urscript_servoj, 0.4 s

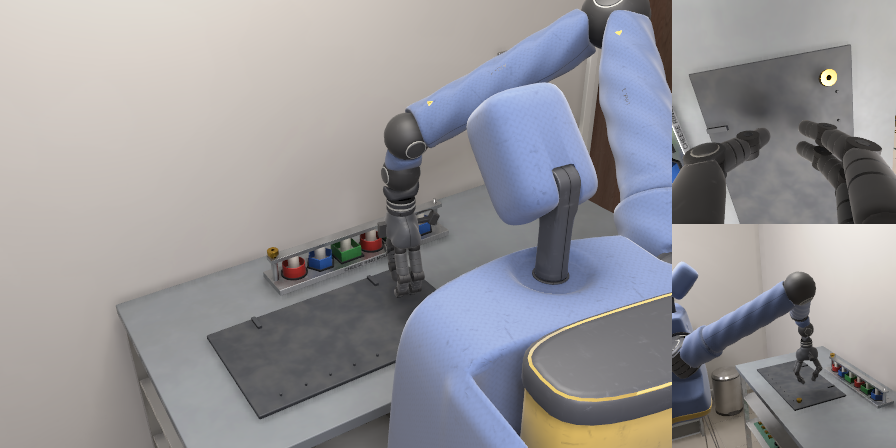R joints 125 25 -126 119 -57 18 5, 661 -89 892, 1 1 -100, -99 10 -1, 35, tips 0 -30 177, 15 28 178, -15 28 178. Torso joints 561. Base. Camera -563 487 1822, 82 -29 -50, -36 -93 -6
servoj([2.1889, 0.4373, -2.2075, 2.0749, -1.0033, 0.3125, 0.0832])
rq_move(196)
set_thumb([0.000, -0.030, 0.177])
set_index([0.015, 0.028, 0.178])
set_middle([-0.015, 0.028, 0.178])
set_torso([0.561])
set_base([0.000, 0.000, 0.0000])

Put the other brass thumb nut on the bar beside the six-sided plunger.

servoj([2.1753, 0.5691, -2.1887, 2.2265, -1.0634, 0.2347, -0.2129])
rq_move(197)
set_thumb([0.000, -0.030, 0.176])
set_base([0.000, 0.000, 0.0001])
